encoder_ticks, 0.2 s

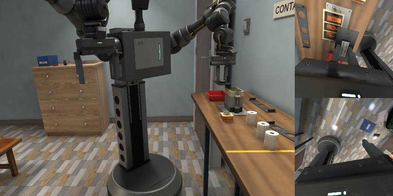R joints -23 136 20 106 -66 37 131, 447 -472 1064, 0 0 -100, 0 -100 0, 110. L joints 123 16 -122 105 -61 25 -47, 511 143 969, 1 0 -100, -68 -73 -1, 23. Torso joints 659. Base. Camera 1037 -747 1160, -76 60 -27, 63 78 -5
1791,3594,2270,3252,1293,2467,3539,110,3452,2230,665,3244,1351,2334,1518,23,659,0,0,2048

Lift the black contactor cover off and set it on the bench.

1789,3595,2270,3249,1294,2467,3538,110,3435,2248,689,3369,1364,2268,1622,0,659,0,0,2048
